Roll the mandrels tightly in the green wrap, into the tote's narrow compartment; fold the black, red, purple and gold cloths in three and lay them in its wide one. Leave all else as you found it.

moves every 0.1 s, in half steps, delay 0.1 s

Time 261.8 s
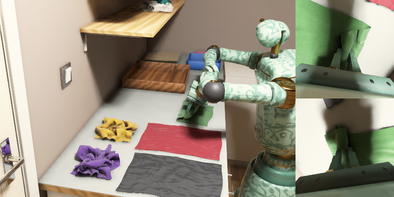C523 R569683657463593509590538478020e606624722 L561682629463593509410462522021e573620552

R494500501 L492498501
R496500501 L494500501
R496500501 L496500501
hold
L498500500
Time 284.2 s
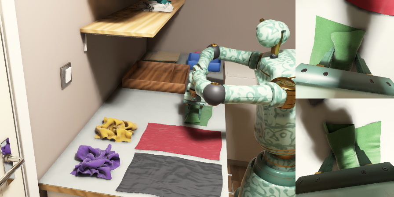C523 R574685653497600501597503476057e604621719 L566684623497600501403497524055e573621550

R500500500500500500497 L500498500500498500497
hold
R498500502500500498497 L500498500500500498497
L500498502
R498498502499500496497 L498498502499500496497
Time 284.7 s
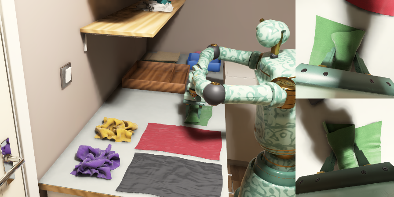C523 R574685654498600501597503476051e604621718 L566684623497600501403497523049e573621550

R500498500499500496500 L498498500499500494500
R500498500499500494497 L498498500499500494497
R500498500499500494500 L498498500499500496500
R498498502499500494497 L498498502499500496497
R498498500499500494500 L500498500499500494500
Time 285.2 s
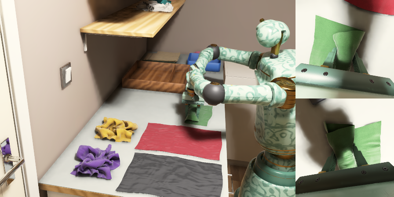C523 R573685654502600500597498476045e603621718 L565684623502600500403502523044e573621551

R498500500499500494497 L498498500499500494497
R500500500499500496500 L498498500499500494500
R500500500498500498497
hold
hold
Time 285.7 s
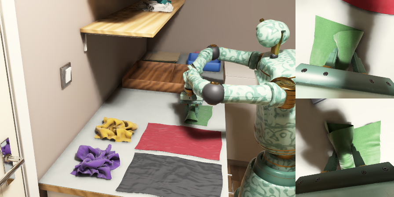C523 R573685654507600499597493476038e603622717 L564683623507600499403507523038e573622552

hold
L502500500500500500503
R502498500500500500510 L502498500500500500511
R502498498500500502500 L502498498500500502500
R502500498501500504516 L502500498501500504508
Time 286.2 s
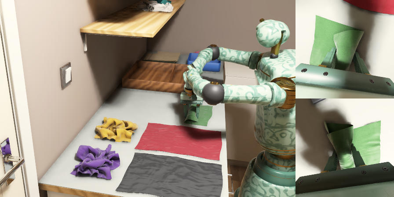C523 R573685654507600499597493476039e603622717 L564683623507600499403507523049e573622552

R504500499501500506500 L504500499501500504500
R504500499501500506508 L502500498501500506508
R504498499501500504500 L502500498501500506500
R504500499501500504507 L505500497501500504509
R507500497501500506500 L505500497501500504500
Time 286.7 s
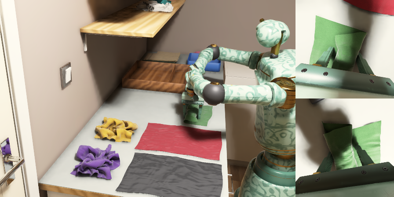C523 R573685654503600500597497476063e603621718 L565684623503600500403503523065e573622551

R506500499 L504500499501500506500
R505498509499500504500 L500498490
R505500519 L497498479
R506500525 L496500473
R508500526502500500500 L495500471
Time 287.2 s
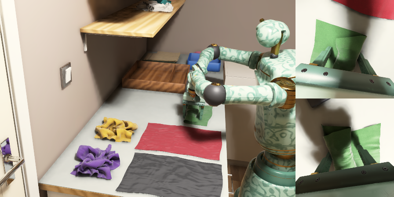C523 R575685655499600499597501476070e605621720 L565684621499600500403499523074e573621548

R506500525 L495498471500500502500
R506498525 L496498473
R505498517 L497500481
R503498507500500502500
hold
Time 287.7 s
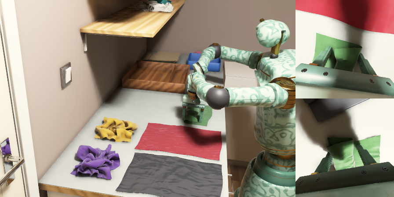C523 R576685661499600500597501476070e608621725 L563684614498600501403498523074e575622542

R502500500
R502500500500500500497 L502498500500500500497
hold
R500498500500500500497 L500498500500500500497
hold
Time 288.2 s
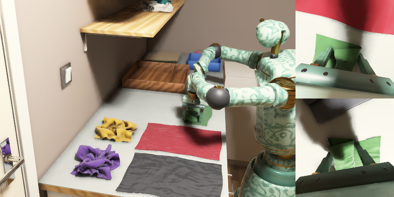C523 R576685662498600500597502476067e608622726 L563684614498600500403498523071e575622542

R500500500502500500497 L500498500500500500497
R500500500
R500498500500500500497 L500498500500502500497
hold
R500500500500500498497 L502500500500500500497
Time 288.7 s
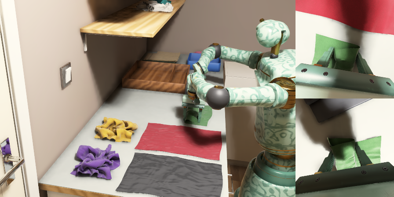C523 R576685662498600501597502476058e608621726 L563684614499600500403499524062e575622542

L502500500
R500500500500498500497 L500498500500500500497
hold
R500498502500500498497 L498498502500500500497
R498498502 L498500502500500498500
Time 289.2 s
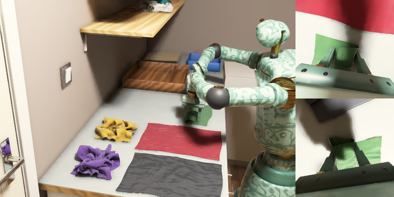C523 R576685662499600501597501477052e608622725 L563684614499600500403499524056e575622542

R498498500498500498497 L498500500501500496497
R498500500498500498500
R498500502499500496497 L498498500498500498497
L498500502498500498500
R498500502500500498497 L498500502498500498497
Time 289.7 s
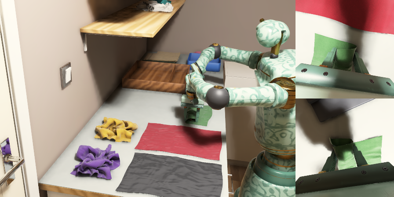C523 R575685662502600500597498477045e608622725 L562684614501600500403501524047e575622542

R498500500500500498500
L500498500500500498497
hold
L500500500500500500500
hold
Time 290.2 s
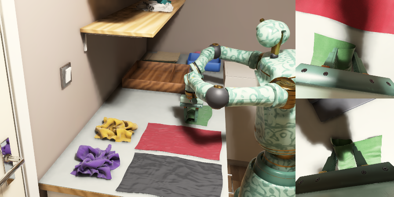C523 R575685662503600500597497477044e607622725 L562684614503600500403503524041e574622543

hold
R498502500500500502507 L500500500500500502510
R498502500501500504516 L500500500501500504518
R496500499501502504500 L502498500501500504500
R496498497501502506509 L502498500501500504510
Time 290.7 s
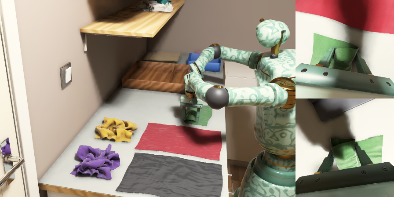C523 R574685662502600500597498477060e607622725 L562684614501600500403501524059e574622543

L500498500501500504500
R498500498499500504500 L502500502499500504500
R495500491 L505500509
R497498481502500502500 L505500519500500502500
R498498475502500502500 L504498523
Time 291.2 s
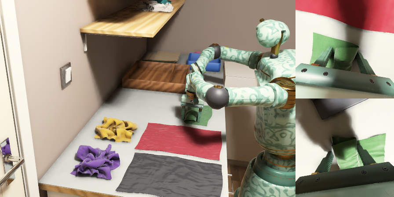C523 R573685661498600500597502476069e607622724 L562684615498600500403498524069e574622543

R496500475 L506498523
R496500477500500502500 L506498523
R495500479 L505500521502498502500
R498500486 L504500513
hold
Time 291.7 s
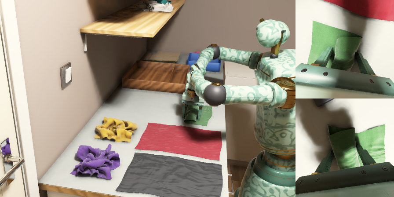C523 R572685655497600501597503476069e604621719 L563684621497600500403497523069e573621549

hold
hold
hold
hold
R500500500500500502497 L500498500500500500497
hold
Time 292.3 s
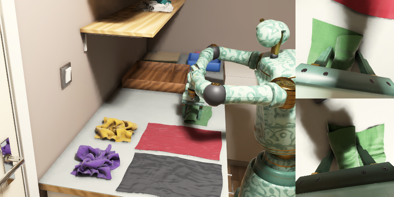C523 R572685654497600501597503476069e604621718 L563684622497600501403497523069e573621549

R500498500500500500497 L500498500500502500500
L500500500500502500497
R500498500500500502497 L498500500
L500498502500500500497
R500498500500500500497 L500498502
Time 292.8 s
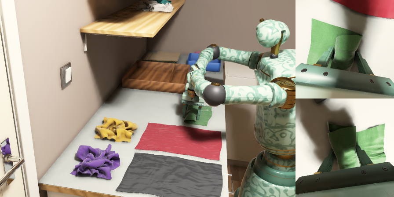C523 R571685654497600501597504476060e604621719 L563684622497600501403497524063e573622549

L500498500500500500497
R500498500498500498497 L498500500500500498500
R500498502499500496500 L498498500499500496497
R498500502499500494497 L498498502499500494500
R498500500499500494500 L498498502499500494497
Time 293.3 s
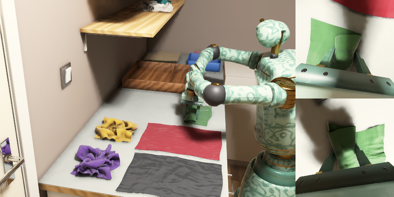C523 R571685655498600500597502476054e604622719 L563684622499600500403499524054e573622550

R498498500499500496497 L498500500499500494500
R498498502499500496500 L498500500499500496497
R498498502499500494497 L500498500499500496500
R498500500 L498498502499500496497
R496500499500500500497 L498500502500500500500
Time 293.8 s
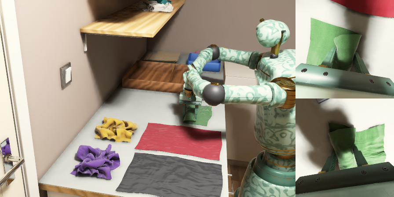C523 R570685655504600499597496476046e603622718 L562684622504600499403504524048e573622551

R498500500501500506500 L498502500501500506497
R498500502501500508497 L496500499501500508500
R498500502501500508500 L496500499503500509497
R498500502501500506497
R500500500502500502500 L500500500500500502497
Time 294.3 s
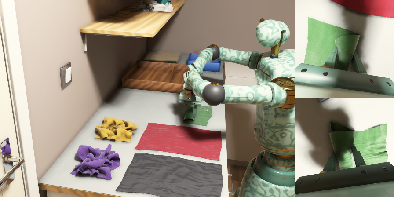C523 R569685655500600499597500476040e604622718 L561684622500600500403500524040e573622551

hold
L502500500500500500500
hold
hold
hold
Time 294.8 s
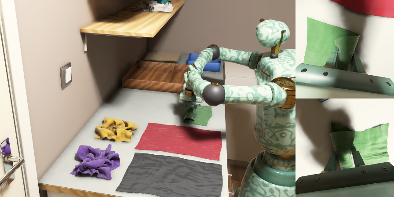C523 R569685655499600500597501476037e603622718 L561684622499600500403499524037e573622551

hold
hold
R500500500500500500497
hold
R500498498500500500497
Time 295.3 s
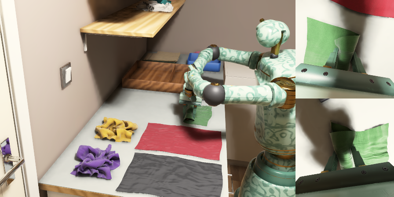C523 R569685655499600500597501477037e603622718 L561684622499600500403499524037e573622551

hold
hold
R502500500500500500497
hold
hold
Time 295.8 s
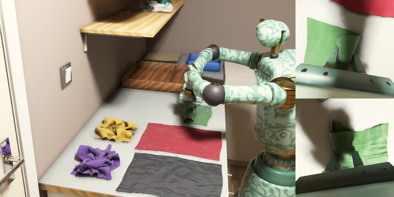C523 R569685655499600500597501477033e603622718 L561684622499600500403499524037e573622551

hold
hold
hold
hold
L502498500500500500509
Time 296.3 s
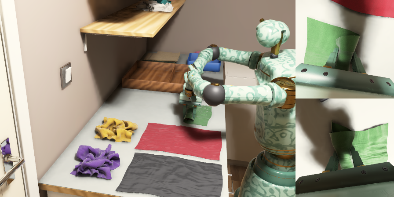C523 R569685655499600500597501477033e603622718 L561684622499600500403499524037e573622551

L504498501500500500517
L504498499
L504496499
L502486498
L502476500
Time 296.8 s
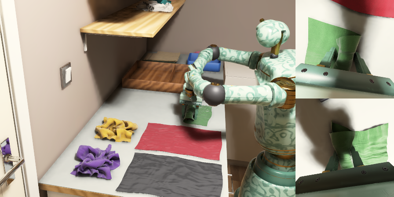C523 R569685655499600500597501477033e603622718 L561684622499600500403499524054e573622550

L500470500
L500470500
L500470500
L504472499500500500487
L519484493
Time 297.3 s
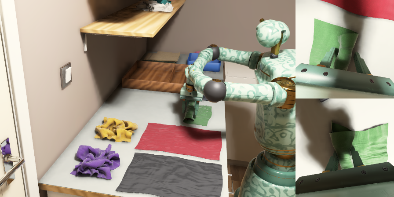C523 R569685655499600500597501477033e603622718 L561677622499600500403499524054e573617550

L536496488500500500485
L545502485
L547504483500498498486
L547504483
R500500500 L543504483
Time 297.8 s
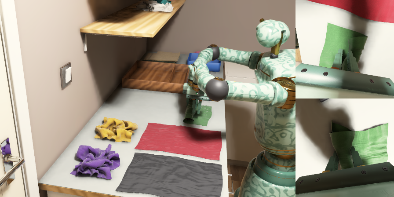C523 R569685655499600500597501477033e603622718 L569675620499600500403499524015e574615546

L530512489
L517520495
L509524497
L509524497
R502500500500502500497 L509524497
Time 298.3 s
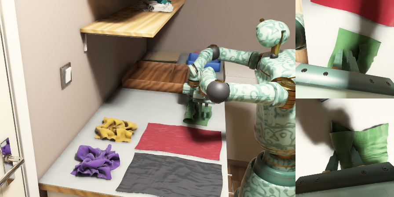C523 R569685655499600500597501477033e603622718 L577679617499600500403499523013e575616544

L507522497
L507514497
hold
hold
L500498500
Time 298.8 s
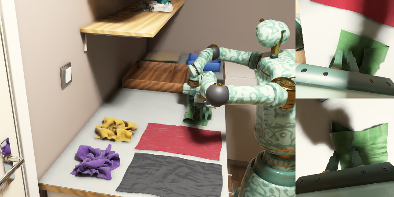C523 R569685655499600500597501476033e603622718 L578684616500600500403500523013e574619544

R500500500
hold
hold
hold
hold
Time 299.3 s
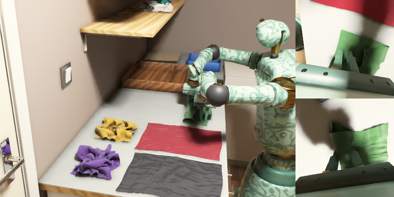C523 R569685655499600500597501476033e603622718 L578684616500600500403500523013e574619543

hold
hold
hold
hold
hold
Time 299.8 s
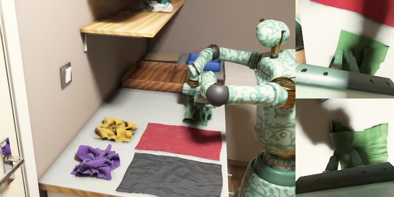C523 R569685655499600500597501476032e603622718 L578684616500600500403500523013e574619543

L502500500
L502502500
L500504500
L500504500
L500504500
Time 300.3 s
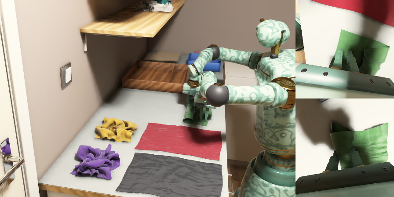C523 R569685655499600500597501476032e603622718 L578684616500600500403500523014e574620544

hold
L504504499
L509504497
L511502498
L515502496
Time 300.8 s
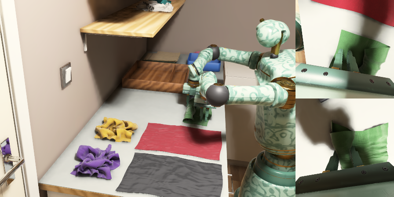C523 R569685655499600500597501476032e603622718 L578684616499600500403499523013e574620543

L515504496
L512504498
L512502498
L515502496
L515504496
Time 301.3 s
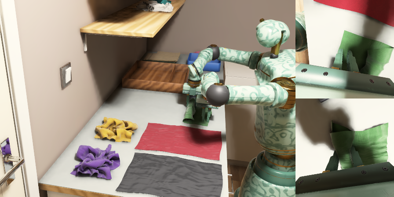C523 R569685655499600500597501476032e603622718 L581684615499600500403499523013e574619543

L512504498
L511504498
hold
hold
R500500500
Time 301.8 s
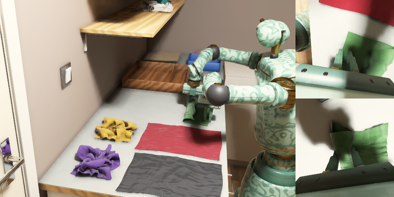C523 R569685655499600500597501476032e603622718 L583684615499600501403499523013e575619543

R498500502
R494500501
R492500501
R491500503
R491500503
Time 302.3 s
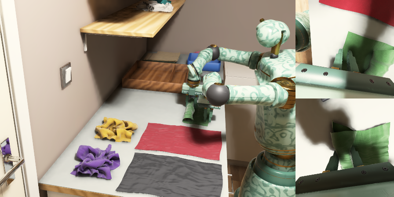C523 R568685655499600500597501476032e603622718 L583684615499600501403499523013e575619543

R491500503
R489500502
R489500502
R492500501
R494500501
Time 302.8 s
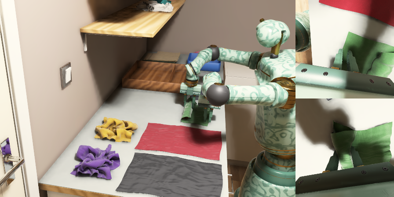C523 R566685656499600500597501476032e603622717 L583684615499600501403499523013e575619543

R493500503
R493500503
R494500501
hold
hold
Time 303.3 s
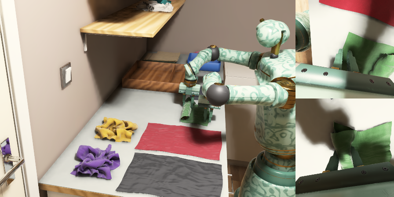C523 R564685656499600500597501476032e603623717 L583684615499600501403499523013e575619543

hold
L500492500
L498484502498500498515
L483478507
R500500500500500502497 L467476513500500500527
L459474516500500500500
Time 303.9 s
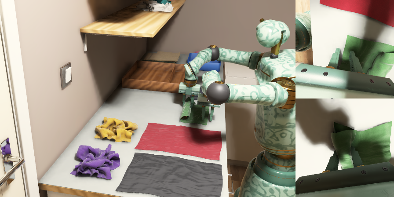C523 R564685656499600500597501476032e603623717 L582682615500600500403500523028e575617544

L459476516498500500514
L459476516
L459478516
L457486515
L457494513
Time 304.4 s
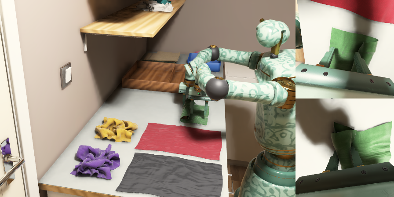C523 R564685656499600499597501476032e603623717 L571675620501600499403501524056e574614548

L457498513
L455498513500500500503
L457500513
L460502512
L475510506
